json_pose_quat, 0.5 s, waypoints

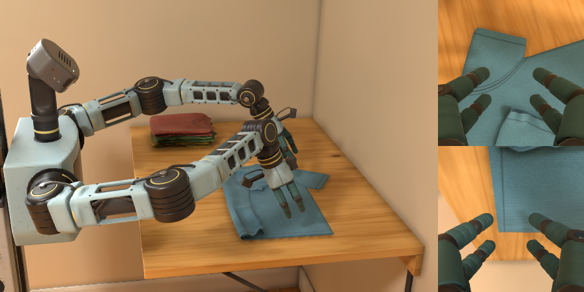R 645 -143 81, 41 0 -91, 1 100 0, 39, tips 19 -27 131, 19 28 131, -19 28 131, -19 -28 131. L 716 135 87, 50 -19 -85, -35 -94 0, 48, tips 19 32 131, 19 -32 131, -19 -32 131, -19 32 131. Base. Camera 215 -1475 835, 16 90 -39, 98 -17 1
{"right": {"position": [0.645, -0.143, 0.081], "rotation": [0.211, 0.005, 0.977, 0.000], "gripper": 0.039, "thumb": [0.019, -0.027, 0.131], "index": [0.019, 0.028, 0.131], "middle": [-0.019, 0.028, 0.131], "ring": [-0.019, -0.028, 0.131]}, "left": {"position": [0.716, 0.135, 0.087], "rotation": [0.049, 0.946, -0.169, 0.273], "gripper": 0.048, "thumb": [0.019, 0.032, 0.131], "index": [0.019, -0.032, 0.131], "middle": [-0.019, -0.032, 0.131], "ring": [-0.019, 0.032, 0.131]}, "base": [0.000, 0.000, 0.000]}

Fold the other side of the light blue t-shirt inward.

{"right": {"position": [0.649, -0.143, 0.077], "rotation": [0.207, 0.005, 0.978, 0.000], "index": [0.019, 0.027, 0.131], "middle": [-0.019, 0.027, 0.131]}, "left": {"position": [0.720, 0.134, 0.083], "rotation": [0.049, 0.946, -0.169, 0.271], "middle": [-0.019, -0.033, 0.131], "ring": [-0.019, 0.033, 0.131]}, "base": [0.085, -0.002, 0.000]}
